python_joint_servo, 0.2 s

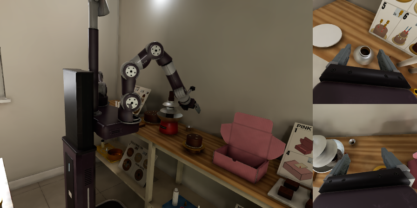R joints 28 -4 39 113 115 33 35, 485 -286 244, 79 14 -60, 18 -98 1, 94. L joints 71 64 17 59 -84 -42 -131, 403 735 84, 80 29 -52, 34 -94 0, 80. Torso joints 740. Base. Camera -521 -994 543, 67 70 -23, 73 -68 7
right.servo_j([0.484, -0.063, 0.683, 1.978, 2.014, 0.577, 0.616])
right.gripper.move(0.094)
left.servo_j([1.240, 1.109, 0.296, 1.031, -1.462, -0.728, -2.289])
left.gripper.move(0.080)
torso.move(0.740)
base.move(0.000, 0.000, 0.000)

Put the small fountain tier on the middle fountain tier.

right.servo_j([0.483, -0.063, 0.683, 1.977, 2.016, 0.576, 0.616])
left.servo_j([1.225, 1.149, 0.289, 0.996, -1.453, -0.717, -2.287])
